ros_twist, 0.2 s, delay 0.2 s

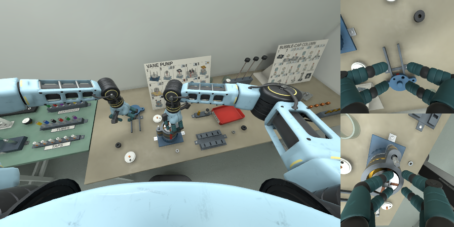R 371 -12 925, -20 0 -98, -82 -54 17, 13, tips 18 -14 130, 19 16 131, -19 15 131, -19 -16 131. L 436 237 911, 0 0 -100, 1 100 0, 27, tips 19 22 109, 19 -22 109, -19 -22 109, -19 22 109. Base. Head 0 57. Camera 123 1 1445, 54 0 -84, 0 -100 0

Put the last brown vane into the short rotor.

right_twist: {linear: {x: 0.002, y: 0.000, z: 0.023}, angular: {x: 0.00, y: 0.00, z: 0.00}}
right_gripper: {position: 0.020}
right_thumb: {thumb_x: 0.000, thumb_y: 0.000, thumb_z: 0.000}
right_index: {index_x: 0.000, index_y: 0.000, index_z: 0.000}
right_middle: {middle_x: 0.000, middle_y: 0.000, middle_z: 0.000}
right_ring: {ring_x: 0.000, ring_y: 0.000, ring_z: 0.000}
left_twist: {linear: {x: 0.000, y: 0.000, z: 0.000}, angular: {x: 0.00, y: 0.00, z: 0.00}}
left_gripper: {position: 0.028}
left_thumb: {thumb_x: 0.000, thumb_y: 0.000, thumb_z: 0.000}
left_index: {index_x: 0.000, index_y: 0.000, index_z: 0.000}
left_middle: {middle_x: 0.000, middle_y: 0.000, middle_z: 0.000}
left_ring: {ring_x: 0.000, ring_y: 0.000, ring_z: 0.000}
cmd_vel: {linear: {x: 0.000, y: 0.000}, angular: {z: 0.00}}
head: {pan: 0.00, tilt: 0.00}
